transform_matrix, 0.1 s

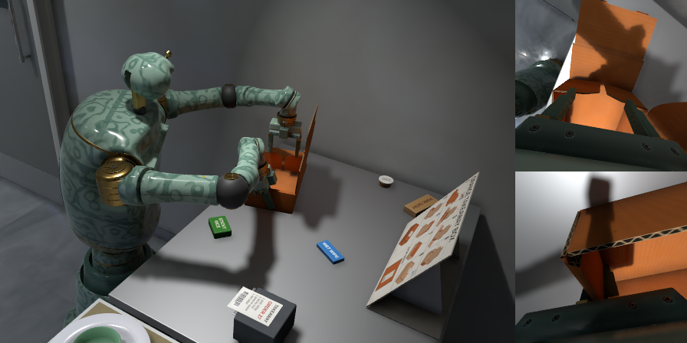R 539 -23 25, 38 -9 -92, 22 98 0, 9. L 584 221 88, 1 0 -100, 98 -22 1, 87. Base. Camera 447 -1322 980, 3 84 -54, 100 1 6
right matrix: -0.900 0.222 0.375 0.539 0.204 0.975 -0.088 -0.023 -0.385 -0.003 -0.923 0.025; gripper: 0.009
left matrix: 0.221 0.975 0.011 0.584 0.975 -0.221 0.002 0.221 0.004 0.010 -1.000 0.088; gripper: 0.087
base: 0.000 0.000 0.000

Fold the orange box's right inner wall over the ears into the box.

right matrix: -0.903 0.218 0.369 0.540 0.201 0.976 -0.085 -0.021 -0.378 -0.002 -0.926 0.008; gripper: 0.007
left matrix: 0.224 0.975 0.004 0.586 0.975 -0.224 0.002 0.223 0.003 0.003 -1.000 0.076; gripper: 0.089
base: 0.000 0.000 0.001
